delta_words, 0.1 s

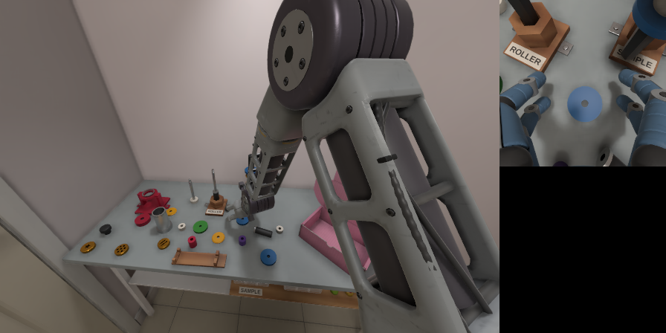R -38 533 511, -24 78 57, 92 0 39, 89, tips 19 -53 147, 18 52 147, -18 54 147, -18 -53 147. Base. Camera 1360, 0 52 85, 100 0 0

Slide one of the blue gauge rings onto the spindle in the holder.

R right 2 down 6 tipaway 0 close 9t500507500i500495500m500494500r500506500
